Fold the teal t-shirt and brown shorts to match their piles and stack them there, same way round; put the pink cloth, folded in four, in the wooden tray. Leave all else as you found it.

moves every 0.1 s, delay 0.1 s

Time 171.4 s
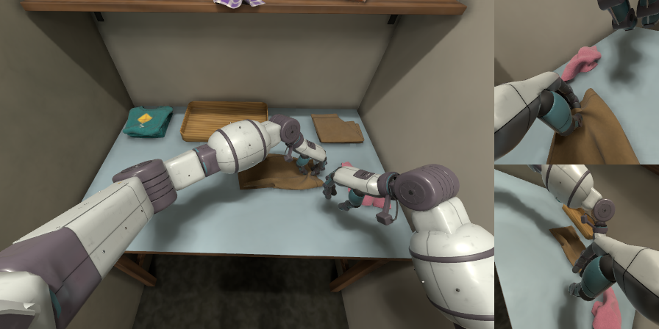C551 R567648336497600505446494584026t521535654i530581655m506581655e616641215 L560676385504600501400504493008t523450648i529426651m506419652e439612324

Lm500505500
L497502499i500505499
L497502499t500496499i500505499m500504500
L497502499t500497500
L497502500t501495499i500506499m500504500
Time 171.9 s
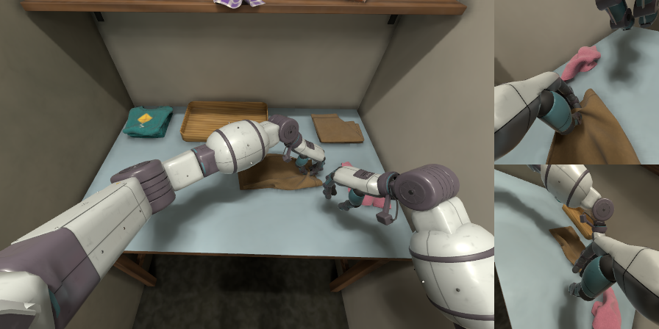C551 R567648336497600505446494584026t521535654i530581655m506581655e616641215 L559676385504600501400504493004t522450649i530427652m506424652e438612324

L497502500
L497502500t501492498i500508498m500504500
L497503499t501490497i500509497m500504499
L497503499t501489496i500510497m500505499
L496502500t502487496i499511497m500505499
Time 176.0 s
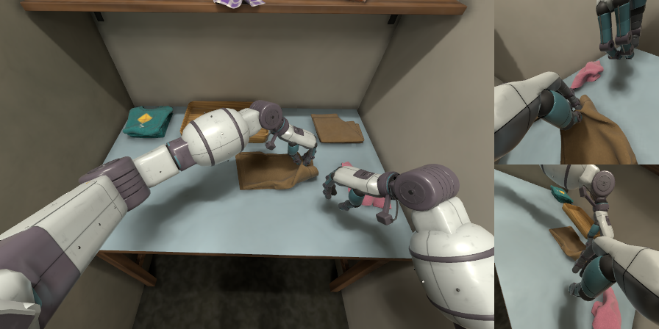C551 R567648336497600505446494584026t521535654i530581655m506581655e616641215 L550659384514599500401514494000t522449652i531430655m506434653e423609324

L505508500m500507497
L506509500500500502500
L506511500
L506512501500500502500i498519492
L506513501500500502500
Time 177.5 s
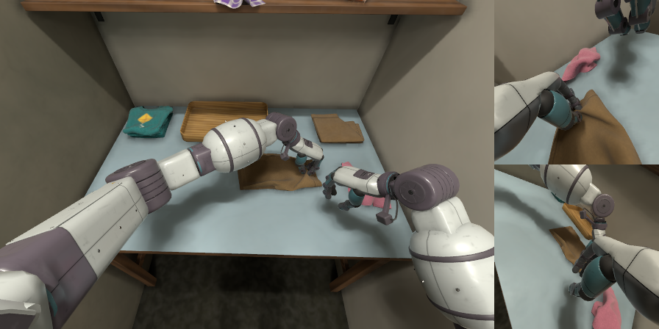C551 R567648336497600505446494584026t521535654i530581655m506581655e616641215 L558674385504600500400504493000t522449652i531430655m506433653e436611325

L503502500t499506501i499500499m500496501
L503502501t499510501i499496499m500493501
L503501501t500506501i500498501m500497501
Lt500508500i500495500m500495500
L502500500i500498500m500499500
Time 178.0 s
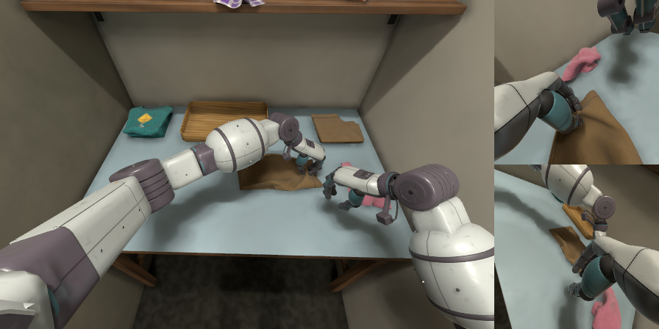C551 R567648336497600505446494584026t521535654i530581655m506581655e616641215 L559674385503600500400503493012t521459653i530427655m506426655e438611325

L503500500t500504500i500495500m500496500
L504500500t501500500i500498500m500498500
L503500500t500502500i500495500m500495500
L503500500t501500500i500498500m500498500
L503500500t500504500i500495500m500495500
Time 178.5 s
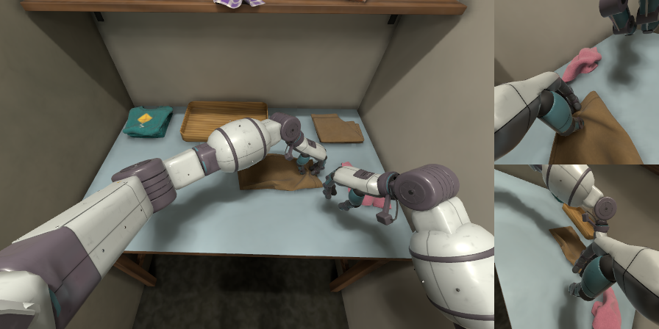C551 R567648336497600505446494584026t521535654i530581655m506581655e616641215 L561674385503600500400503493022t521463653i530421654m506421655e439611325

L503500500t500501500i500499500m500498500
L503500501t500504500i500496500m500495500
L503499501t500506500i500493500m500493500
L503494500t500511500i500490500m500490500
L502488500
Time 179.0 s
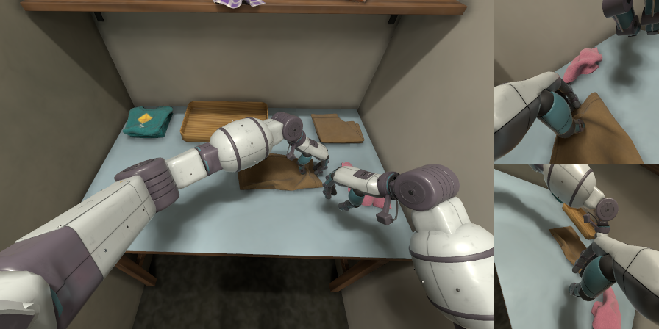C551 R567648336497600505446494584026t521535654i530581655m506581655e616641215 L562673385503600500400503493037t521471653i530413654m505413655e440611325

L502482500t500505500
L501481500e496491506
L501482500e496491506
L500485500500499500500
L497486500500497499500
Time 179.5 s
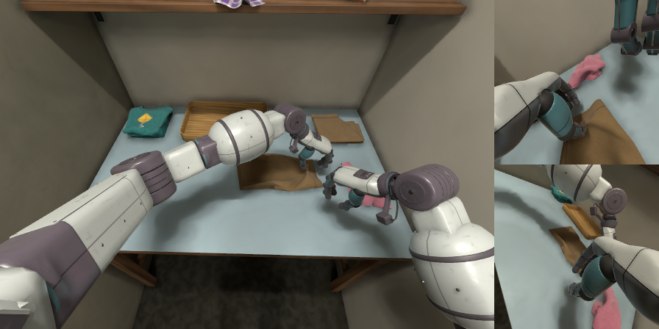C551 R567648336497600505446494584026t521535654i530581655m506581655e616641215 L563664385503600501400503492046t521476653i530409654m505409655e439607328

L493487499500495499500
L488488498500494499500
L484488498500494499500
L478487497500494499500
L473488496500494500500
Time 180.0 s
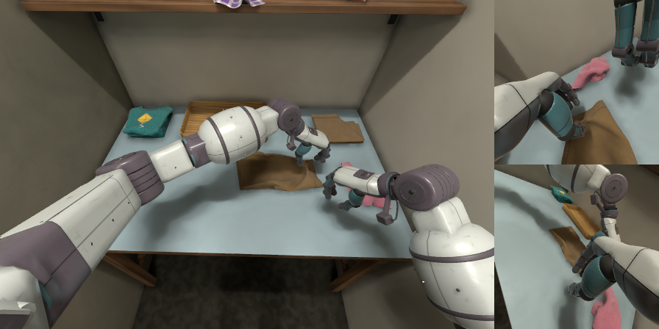C551 R567648336497600505446494584026t521535654i530581655m506581655e616641215 L557658384505600501402505483046t521476653i530409654m505409655e432607327

L467489495500494500500
L463489495500493499500
L459490494499493499500e458497488
L456491494499493499500e456496487
L453491494500493499500
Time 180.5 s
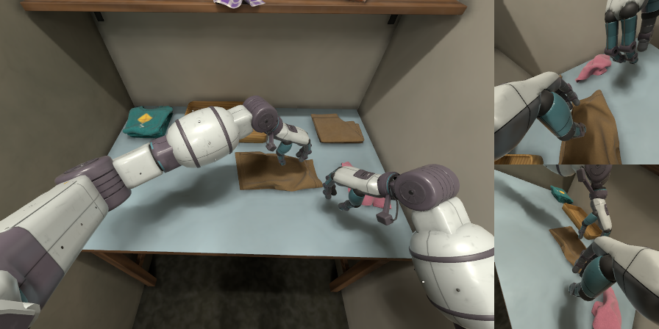C551 R567648336497600505446494584026t521535654i530581655m506581655e616641215 L536651382506600503405507470046t521476653i530409654m505409655e407606321

L452495492500493499500
L452494492500493500500
L453495492499492500500
L455497492499492499500
L458499492500492499500t500499500m500501500
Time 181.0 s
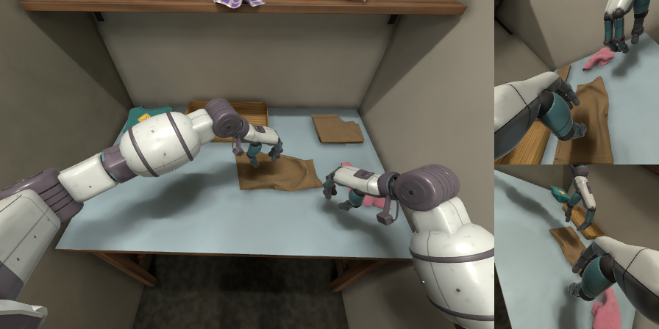C551 R567648336497600505446494584026t521535654i530581655m506581655e616641215 L510648377508600504410509456046t521476653i530409654m505409655e384605309

L461500492500491500500
L463500492500489500500i500501500
L464500492499488500500
L465501490499488501500t500499500e473492477
L465500490500489501500
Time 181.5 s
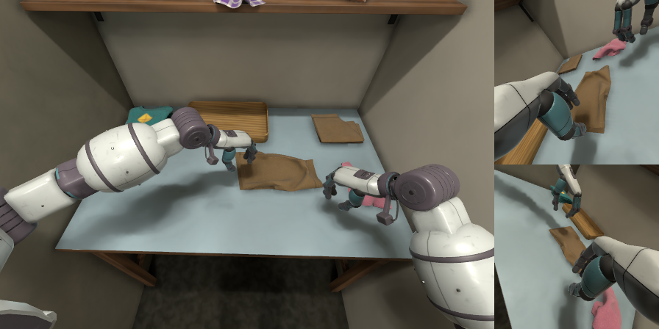C551 R567648336497600505446494584026t521535654i530581655m506581655e616641215 L490648373507600505421509439044t521475653i530410654m505409655e368602296

L466500491500489500500m500501500
L467502490500489500500
L468500490500489501500t500499500i500501500
L470500490500490501500
L499500500500500500500m500501500
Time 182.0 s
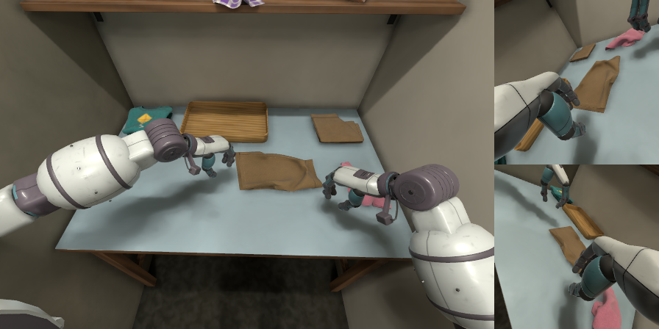C551 R567648336497600505446494584026t521535654i530581655m506581655e615641215 L477648369506600507431509428043t521474653i530411654m506410655e357599286

Lt500497500
Lt500496500i500501500m500502500
hold
Li500502500
Lt500502500i500500501m500499500
Lt500503500i500499500
L500500500i500499500e508519491
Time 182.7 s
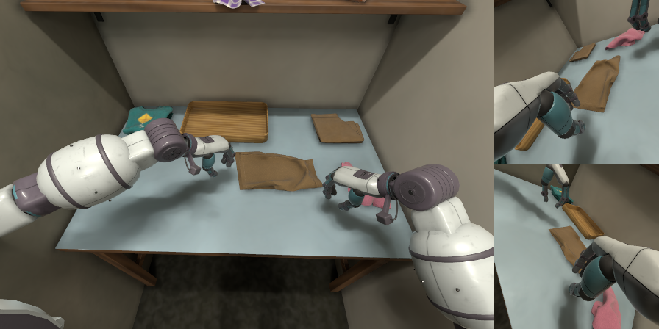C551 R567648336497600505446494584026t521535654i530581655m506581655e615641215 L477648369507600506431509428038t521471653i530412655m506412655e358599286

Le514532485
Le516533485
Le516530486
Le519530486
L501500500e521531486
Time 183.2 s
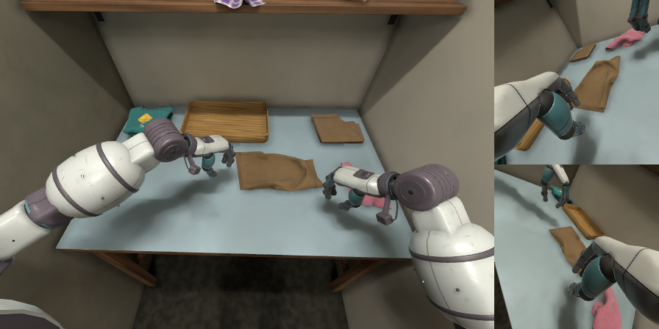C551 R567648336497600505446494584026t521535654i530581655m506581655e616641215 L477648369507600506431509428041t521473653i530411654m506411655e364612280

Le523530486
Le525530486
Le527530486
Le530530486
Le532529487
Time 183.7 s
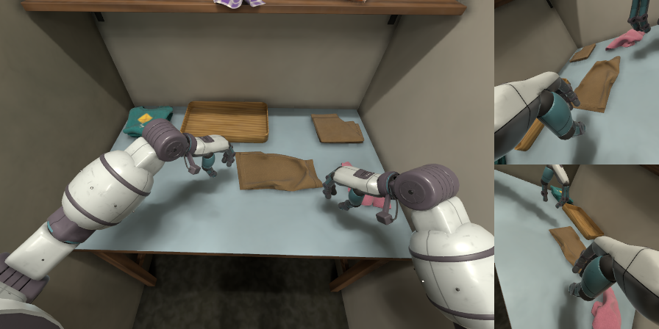C551 R567648336497600505446494584026t521535654i530581655m506581655e616641215 L477648369507600506431509428041t521473653i530411654m506411655e379631270

Le534527488
Le536526488
Le538524489
L501500500e540523489
Le542522490
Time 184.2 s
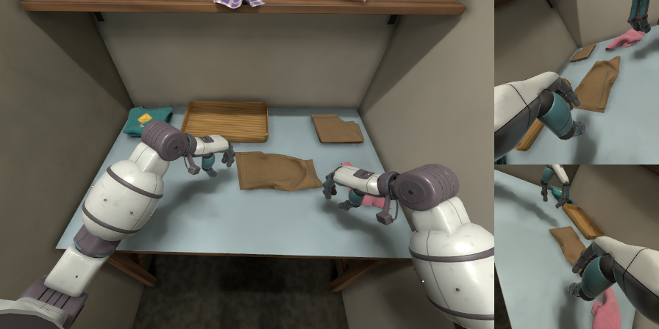C551 R567648336497600505446494584026t521535654i530581655m506581655e616641215 L477648369507600506431510428041t521473653i530411654m506411655e398645263

Le538518492
hold
hold
hold
hold
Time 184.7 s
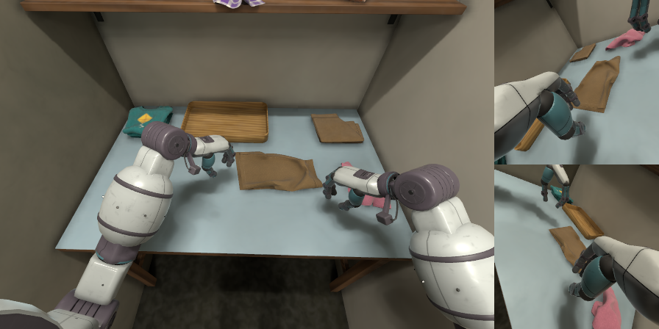C551 R567648336497600505446494584026t521535654i530581655m506581655e616641215 L477648369507600506431509428041t521473653i530411654m506411655e408650261

hold
R500500500
Re486508500
Re473516501
Re467519502
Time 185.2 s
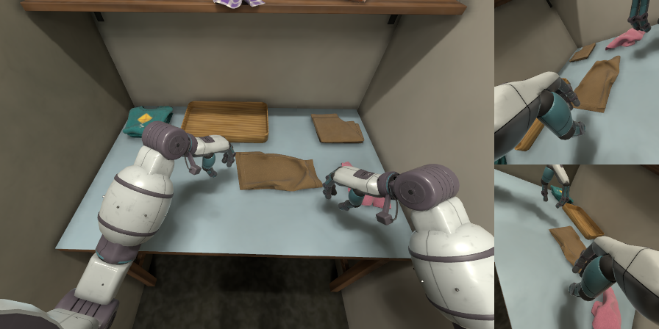C551 R567648336497600505446494584026t521535654i530581655m506581655e610644215 L477648370506600506431509428041t521473653i530411654m506411655e407649261

Re467518504
Re466517505
Re466515506
R500500500e466514507
Re468512507
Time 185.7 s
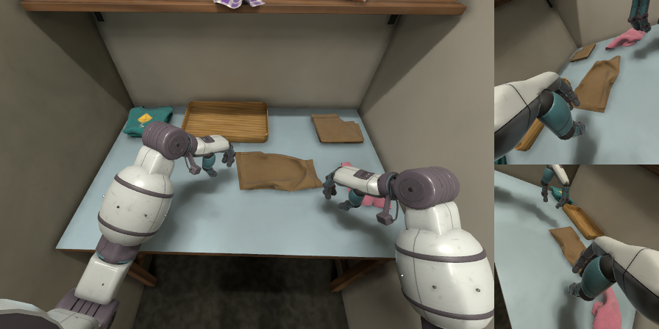C551 R567648336497600505446494584026t521535654i530581655m506581655e592653218 L477648369507600506431509428041t521473653i530411654m506411655e408649261

hold
hold
hold
R499501503
R497501506i500499500m500499500
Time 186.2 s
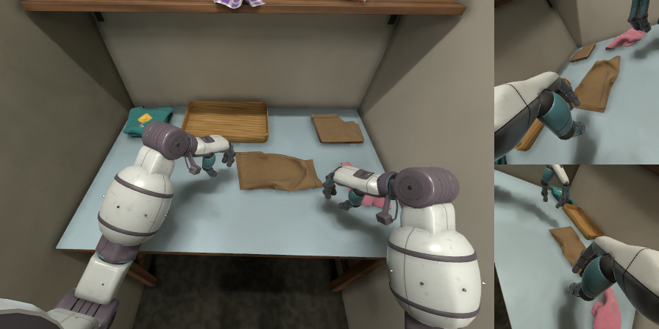C551 R567648336497600505446494584026t521535654i530581655m506581655e587654219 L477648369507600506431509428041t521473653i530411654m506411655e408649261

R495501508
R495501509t500501500e495502510
R495501511e494502512
R494501511i500499500m500499500
R494501512
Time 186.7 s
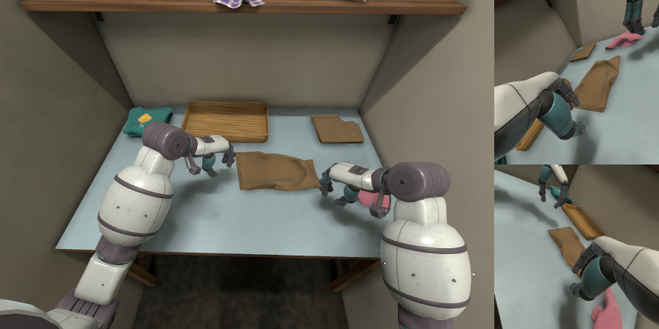C551 R565649340497600505446495584024t521536654i530580655m506580655e586655223 L477648369506600506431509428041t521473653i530411654m506411655e408649261

R494503513t500501500i500499500m500499500
R493503514499500500500 L500500500
R492503514t500501500i500499500m500499500
R493503515t500501500
R493504515
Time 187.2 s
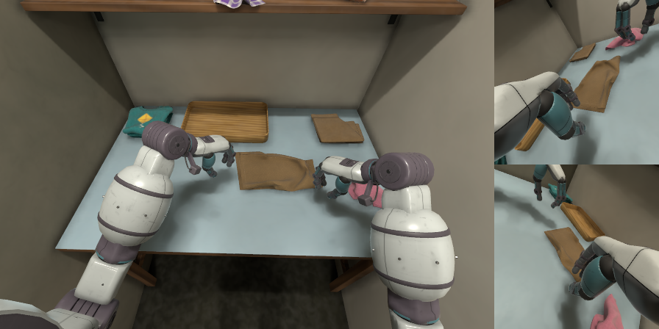C551 R561650348497600503445496584022t521537653i530579655m506579655e584655231 L477648369506600506431509428041t521473653i530411654m506411655e408649261

R492504516t500501500i500499500m500499500
R492504517t500502500i500498500m500498500
R492505518t500504499i500497499m500498499e491500515
R492505518500501499500t500502500i500498500m500498500
R491505518
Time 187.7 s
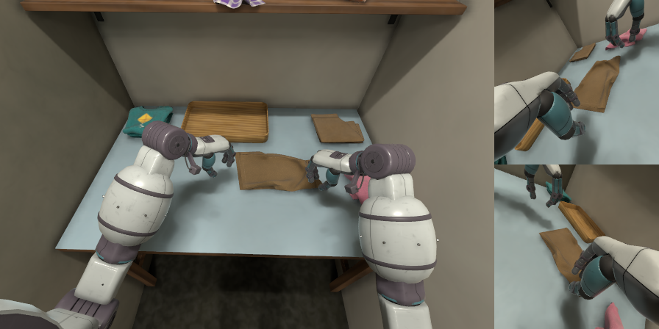C551 R557653357497600503446496584016t521540653i530576654m506577654e581654239 L477648369506600506431509428041t521473653i530411654m506411655e408649261

R491506519500500500500m500499500
R492506519t500503499i500498499
R492507520500500500500t500501500i500499500m500499500
R491507521
R491508522m500499500e500495515
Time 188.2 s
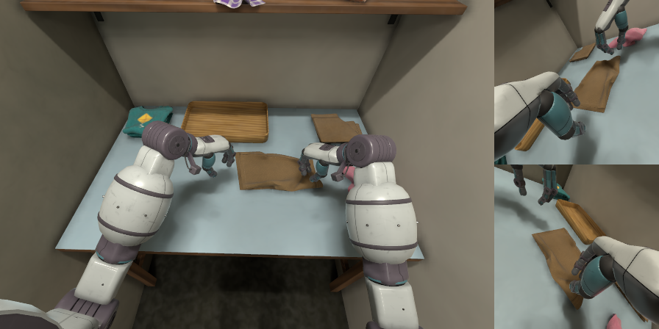C551 R553656366498600502446497584013t522541653i530575654m506576654e579653246 L477648369506600506431509428041t521473653i530411654m506411655e408649261

R491508523e501495516
R490509525
R489512525e499495517
R490511525t500501500i500499500e511491517
R492512523e510492515
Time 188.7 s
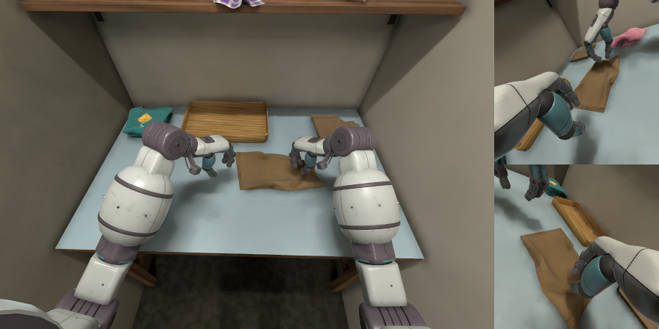C551 R547661381498600502446497584014t521541653i530575655m506575654e580650258 L477648369506600506431509428041t521473653i530411654m506411655e408649261

R494514519
R495515515
R498516511
R505520506
R512522503
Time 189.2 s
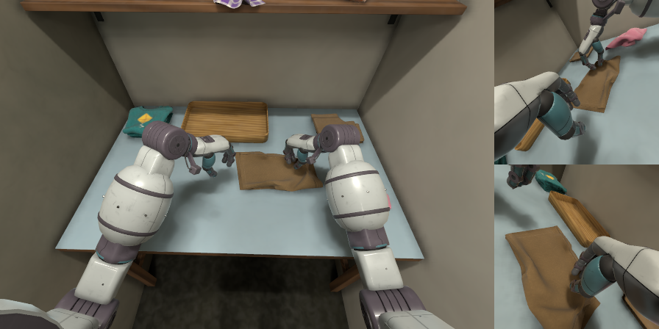C551 R545670389498600502446497584012t522542653i530574655m506575654e580649261 L477648369507600506431509428041t521473653i530411654m506411655e408649261

R519515502
R523507502
R526502502
R528502501
R530501501
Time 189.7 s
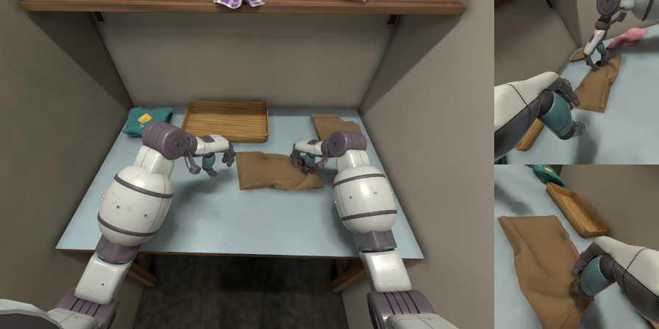C551 R556675390498600503446497584012t522542653i530574655m506575654e586647260 L477648369507600506431509428041t521473653i530411654m506411655e408649261

R531500501e512496500
R531500502
R528500502t500498500i500501500
R520497501500498499500m500501500
R510492499500495500500t499497500
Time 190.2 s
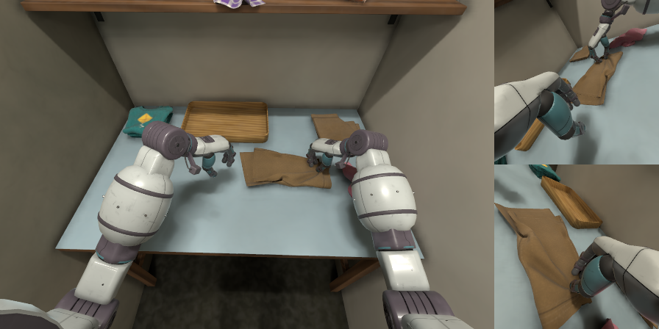C551 R571675391498600503446496584013t522542653i530575655m506575654e592645260 L477648369507600506431509428041t521473653i530411654m506411655e408649261

R504481498500493500500t499495500i500503500m500503500
R501473498500492500500t499496500i500502500m500502500
R499476498499491500500t500494500i500505500m500504500
R495485497499490500500t500499500i500502500m500501500
R489491497499489500500t500497500i500504500m500504500
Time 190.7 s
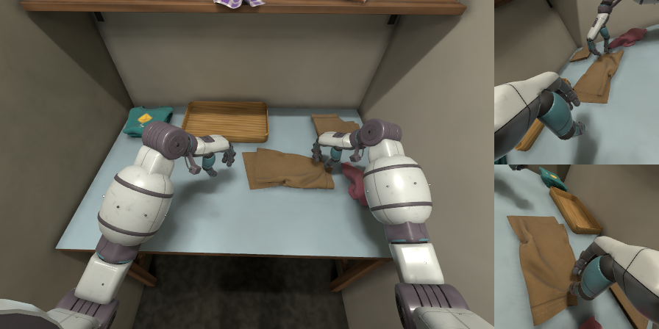C551 R573666390498600503436497577021t521537653i530578655m506578654e597641263 L477648369507600506431509428041t521473653i530411654m506411655e408649261

R483492498499489500500t501500500i500501500m500502500
R478492499499490500500t500496500i500505500m500505500
R475494498499490500500t500499500i500501500m500501500
R473495498500490500500t500496500i500504500m500504500e490499510
R472495498500490500500t500499500i500501500m500501500e489499511
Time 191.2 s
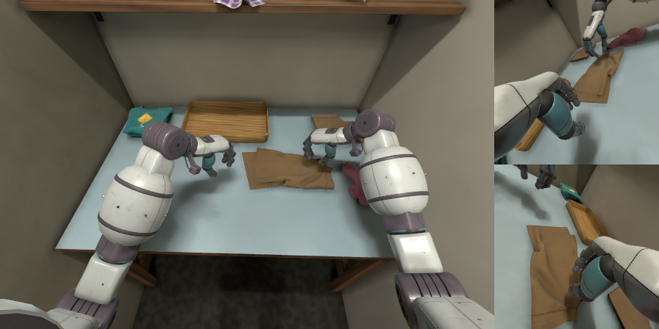C551 R562661388498600501421498561029t521533653i530582655m506583654e596639269 L477648369506600506431509428041t521473653i530411654m506411655e408649261

R472497498499490500500t500496500i500505500m500504500e490499511
R475498499499491500500t500499500i500501500m500501500
R477499499500491500500t500496500i500504500m500504500
R479499499500492500500t500499500i500501500m500501500
R481501499499493500500t500496500i500504500m500504500
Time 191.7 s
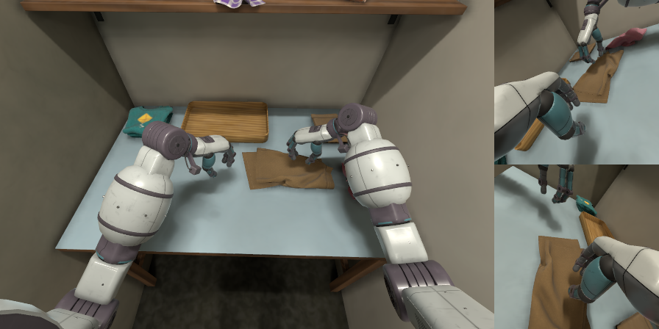C551 R548660388499600501411498546037t521530653i530587655m506587654e592638274 L477648369506600506431509428041t521473653i530411654m506411655e408649261

R482501499499493500500t500499500i500501500m500501500
R483502500500494500500t500496500i500504500m500504500
R484503500500495500500t500499500i500501500m500501500
R485504499500495499500t500495500i500504500m500504500
R486503499500495499500t501499500i500501500m500501500
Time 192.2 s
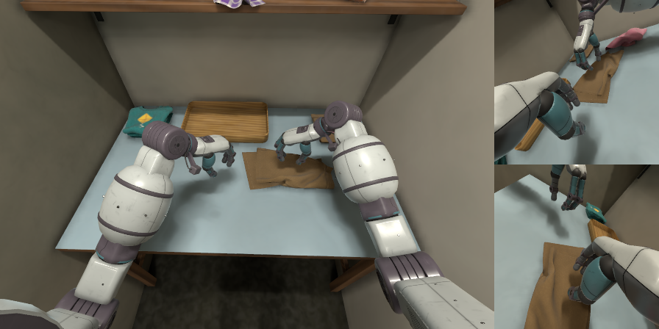C551 R540661387499600500407499537043t521527653i530590655m506590654e589638277 L477648369506600506431509428041t521473653i530411654m506411655e408649261

R487504499500495500500t501495500i500504500m500504500
R488504500500495500500t500499500i500501500m500501500
R489504500500496500500t500496500i500504500m500504500
R489503500500496500500t500499500i500501500m500501500
R490504500499497500500t500496500i500504500m500504500
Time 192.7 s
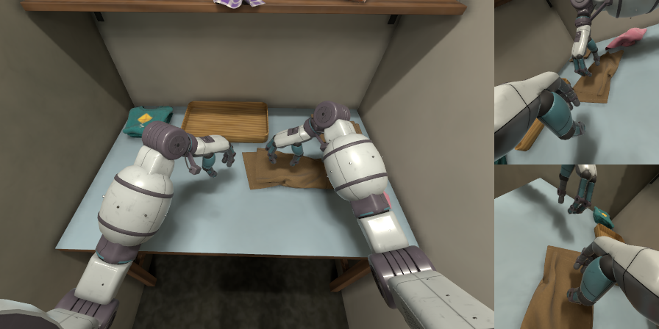C551 R533663387500600500404500528052t521522653i530594655m506594655e586637280 L477648369506600506431509428041t521473653i530411654m506411655e408649261

R492503500499497500500t500493500i500506500m500506500
R496502500t500490500i500509500m500509500
Rt500488500i500511500m500511500
R500500500t500488500i500511500m500511500
Rt500488500i500511500m500512500
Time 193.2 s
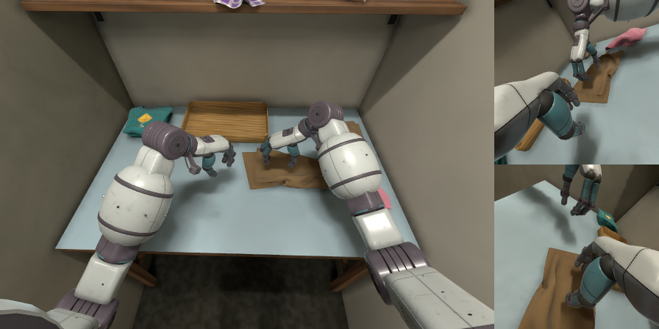C551 R530664387500600499403500524074t521511653i530605655m505605655e585637281 L477648369507600506431509428041t521473653i530411654m506411655e408649261

Rt500488500i500511500m500511500
Rt500489500i500511500m500511500
Rt500491500i500509500m500509500
hold
Lt500499500i500501500m500501500
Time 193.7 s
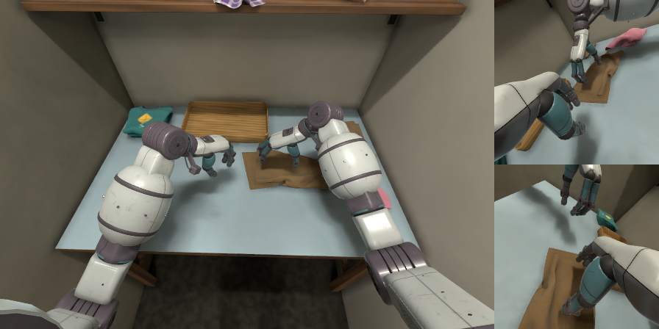C551 R530664387500600499403500524106t521495653i530621655m505621655e585637281 L477648369507600506431509428041t521473653i530411654m506411655e408649261

R502498498500501500500 L502500504500502500500
R504497496501502500500t500501500m501500500 L504501508500503500500
R506495495501503500500t500503501 L506501511500504500500
R507495494500503501500t500507502i499497501m500498500 L507502512500505501500e506497514
R508493493500504501500t500499500i499500500m500501500 L508502514500505501500
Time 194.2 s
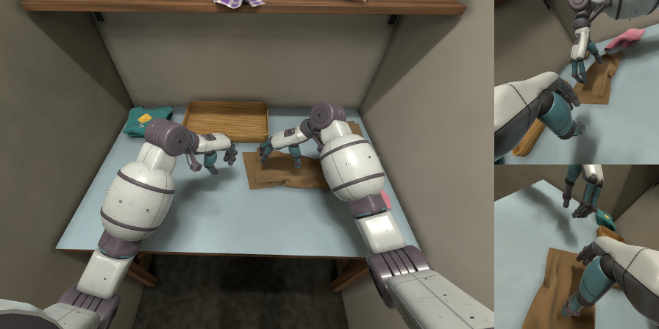C551 R531663386500600500404500527109t521494653i530623655m506623655e586637279 L479648372507600506429509431039t521472653i530412654m506412655e408649264

R508494492500504500500t500503500i500498500m500499500 L509502515500506501500
R509494491500504500500t500496499i500502499 L510503516499507500500t500499500m500501500
R509493490500505501500t500499499i500499499m500498500e504506488 L510503518499507500500i500501500
R510492489500505501500t500503501i500498501m500498500e503506487 L512504519500508501500t500496500i500502500
R510493488500506500500t500499500i500499500m500499500 L513505519500508501500t500499500i500501500m500501500
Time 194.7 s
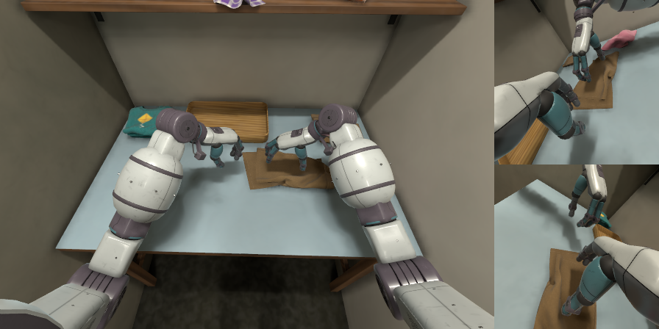C551 R536659381499600501407498536106t521495654i530622655m506622655e589640272 L484650381506600504420507440038t521471653i530413654m506413654e412645277

R511492488500506500500t500499500 L513504520500508501500
R509494486500506501500t500505500i500496500m500498500 L514505520500509501500t500501500
R509494486500506501500t500498499i500501499m500499499 L515506520500509500500
R510494486500506501500t500501499i500498500m500498500 L515506521500509500500t500499500i500501500m500501500
R509495485500506501500t500501500i500499500m500498500 L516507520499509501500
